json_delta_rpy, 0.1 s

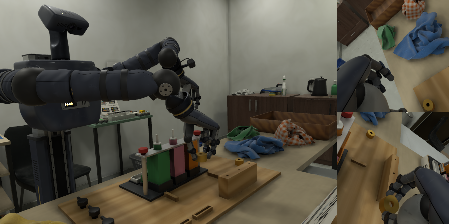R 680 9 940, 1 0 -100, 41 91 0, 23, tips 15 28 124, 23 66 125, 4 65 125, -10 42 56, -22 42 51. L 478 295 1026, 0 0 -100, -18 -98 0, 36, tips 15 -12 124, 15 -82 126, 6 -43 74, -10 -40 66, -21 -39 60. Base. Camera 1003 -551 1153, -60 79 -14, 80 60 -5

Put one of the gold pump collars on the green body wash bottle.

{"right": {"position": {"x": -10.6, "y": -1.9, "z": 9.6}, "rotation": {"roll": 0.1, "pitch": -0.1, "yaw": 7.9}, "grip": 0.09}}
